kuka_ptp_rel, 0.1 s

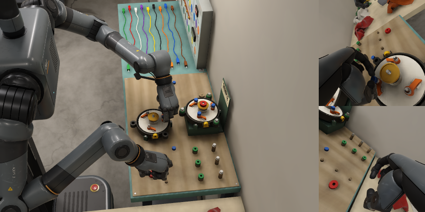R joints -16 32 -7 141 17 -82 24, 428 -279 117, 0 0 -100, 100 1 0, 12, tips 18 26 108, 26 66 109, 6 43 75, -13 40 66. L joints 31 38 -48 112 58 -63 -16, 494 9 59, 1 0 -100, -27 96 0, 2, tips 15 -33 108, 25 -56 109, 6 -45 65, -13 -42 58. Torso joints 725. Base. Camera 367 -923 1148, 7 67 -74, 99 -10 1

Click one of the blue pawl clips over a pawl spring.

R: PTP_REL {A1 0.08, A2 0.01, A3 -0.02, A4 -0.06, A5 0.02, A6 -0.03, A7 0.01}
L: PTP_REL {A1 -0.22, A2 0.07, A3 -0.07, A4 -0.09, A5 -0.04, A6 0.22, A7 -0.20}
L: GRIP(0.0)
L: SET_thumb({thumb_x -1.0, thumb_y 0.0, thumb_z 0.0})
L: SET_index({index_x 0.0, index_y 1.0, index_z -1.0})
